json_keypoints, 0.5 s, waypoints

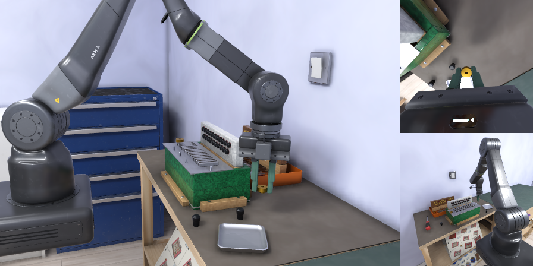R 546 -221 83, 0 0 -100, 83 -56 0, 23. Base. Camera 161 -893 387, 32 92 -23, 95 -32 1
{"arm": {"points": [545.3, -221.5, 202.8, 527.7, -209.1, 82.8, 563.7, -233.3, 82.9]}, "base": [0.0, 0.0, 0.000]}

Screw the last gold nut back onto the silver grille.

{"arm": {"points": [499.1, -170.3, 273.7, 490.1, -173.0, 153.6, 509.3, -166.8, 153.7]}}
